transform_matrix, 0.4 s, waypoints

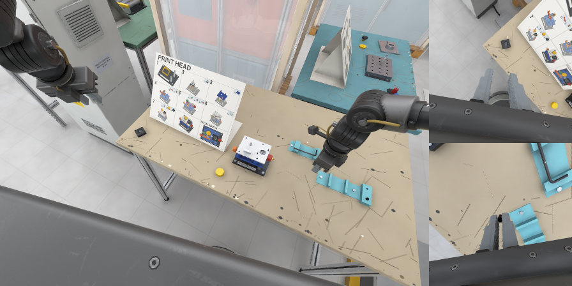R 522 -258 958, 0 0 -100, 88 -47 0, 8. L 437 464 1194, 36 15 -92, 39 -92 0, 27. Base. Head 14 55. Camera 120 18 1575, 55 14 -82, 25 -97 0
right matrix: 0.468 0.884 0.000 0.522 0.884 -0.468 -0.003 -0.258 -0.003 0.001 -1.000 0.958; gripper: 0.008
left matrix: 0.847 0.393 0.357 0.437 0.362 -0.919 0.153 0.464 0.388 -0.001 -0.922 1.194; gripper: 0.027
base: 0.000 0.000 0.000
head: 0.251 0.961

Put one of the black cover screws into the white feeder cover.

right matrix: -0.091 0.996 -0.001 0.519 0.996 0.091 0.004 -0.174 0.004 0.000 -1.000 0.972; gripper: 0.000
left matrix: 0.847 0.393 0.357 0.437 0.362 -0.920 0.153 0.464 0.388 0.000 -0.921 1.195
